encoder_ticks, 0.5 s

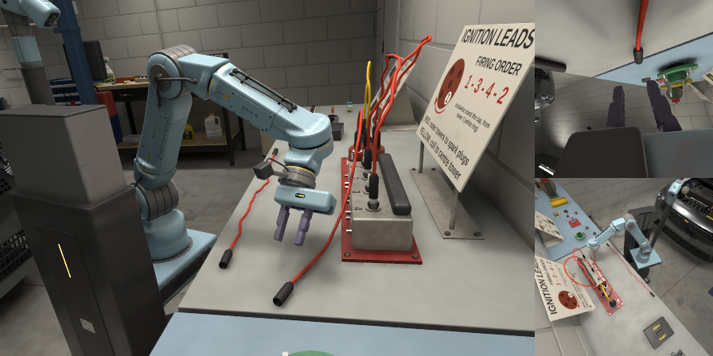R joints 106 27 16 95 -78 85 -89, -116 -502 83, -68 4 -74, -7 -100 1, 29. Torso joints 300. Base. Camera -602 -761 409, 81 46 -37, 46 -88 -9
3255,2356,2225,3126,1160,3013,1040,29,300,0,0,2048

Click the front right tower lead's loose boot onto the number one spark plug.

3271,2374,2230,3132,1129,2997,1053,29,300,0,0,2048
